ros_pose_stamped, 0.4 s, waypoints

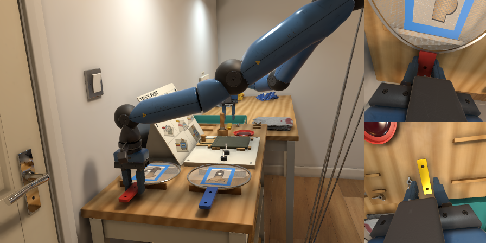R 503 -511 54, -1 15 -99, 100 8 1, 36. L 673 328 25, 0 0 -100, -100 0 0, 32. Base. Camera 257 1170 443, 28 -93 -23, -96 -27 -6
right_pose: {position: {x: 0.5032, y: -0.5106, z: 0.0536}, orientation: {x: -0.678, y: -0.732, z: -0.052, w: 0.052}}
right_gripper: {position: 0.0363}
left_pose: {position: {x: 0.6734, y: 0.3277, z: 0.0255}, orientation: {x: 0.706, y: -0.708, z: 0.000, w: 0.001}}
left_gripper: {position: 0.0316}
base: {forward: 0.0000, left: 0.0000, turn_left: 0.000}

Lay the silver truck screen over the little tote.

right_pose: {position: {x: 0.5032, y: -0.5105, z: 0.0538}, orientation: {x: -0.678, y: -0.732, z: -0.052, w: 0.052}}
left_pose: {position: {x: 0.6722, y: 0.3284, z: 0.0381}, orientation: {x: 0.706, y: -0.708, z: 0.001, w: 0.001}}
left_gripper: {position: 0.0000}
base: {forward: -0.0001, left: 0.0002, turn_left: 0.000}
